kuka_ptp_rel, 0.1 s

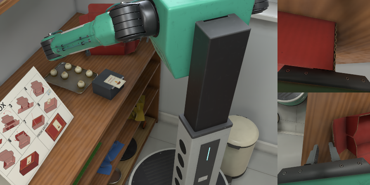R joints 59 20 -85 80 64 -67 82, 605 -21 885, 8 19 -98, 35 91 21, 30. L joints 49 38 -79 70 41 -23 30, 746 262 847, 66 -25 -71, 36 93 1, 6. Torso joints 806. Base. Camera -883 567 1999, 68 -25 -69, -35 -94 -1

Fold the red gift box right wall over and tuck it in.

R: PTP_REL {A1 -0.26, A2 -0.65, A3 1.01, A4 -0.14, A5 -0.47, A6 1.86, A7 -0.12}
R: GRIP(30.2)
L: PTP_REL {A1 0.09, A2 -0.05, A3 -0.15, A4 -0.19, A5 0.26, A6 0.14, A7 -0.14}
L: GRIP(6.9)
